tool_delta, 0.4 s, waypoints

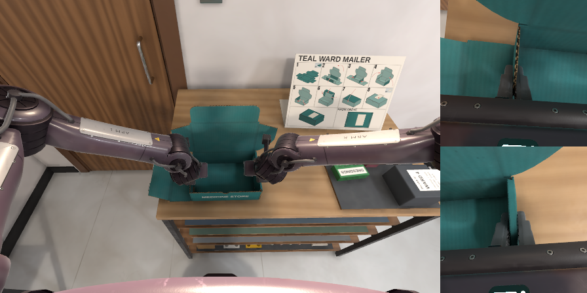R 129 646 394, -2 85 53, 100 1 4, 11. L -99 662 389, -2 87 50, 100 0 4, 2. Base. Head 0 53. Camera 689, 0 80 60, 100 0 0

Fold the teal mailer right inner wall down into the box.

R496501507499498500496 L496499503500502500498 B500500500 E499499
